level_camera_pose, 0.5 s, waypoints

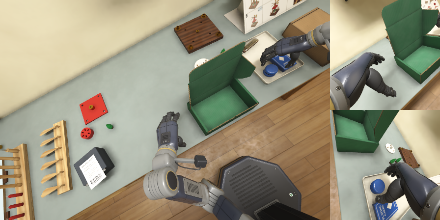R 379 610 416, 0 100 -1, -95 0 30, 79, tips 15 0 124, 21 94 125, 4 94 125, -12 95 122, -28 95 107. L -43 557 131, 23 93 29, 20 25 -95, 96, tips 16 12 123, 21 -106 124, 4 -106 125, -13 -107 122, -28 -103 103. Base. Camera 1484, -17 92 35, 98 18 0
R595653354500600499405500530079t500500500i500500500m500500500r500500500l500500500 L489639283523593529520525405096t500500500i500500500m500500500r500500500l500500500 B500500500

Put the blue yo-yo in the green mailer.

R595661354500600499405500530064t500509500i500492500m500493500r500493500l500495502 Li500501500l500498500
